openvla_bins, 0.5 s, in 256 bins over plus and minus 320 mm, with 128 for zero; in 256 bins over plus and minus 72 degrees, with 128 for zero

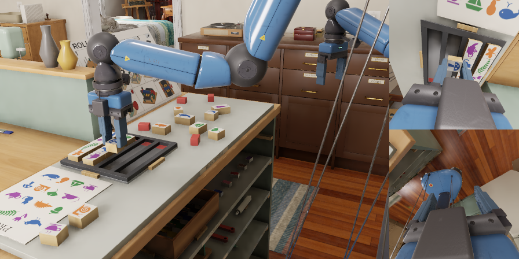R 464 -175 1348, 3 93 37, 81 -24 54, 94. L -196 26 968, 3 93 38, -89 -14 43, 33. Base. Camera 456, -3 -93 -37

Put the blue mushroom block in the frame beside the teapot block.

128 128 128 128 128 128 255 125 138 118 128 131 129 65 128 128 128
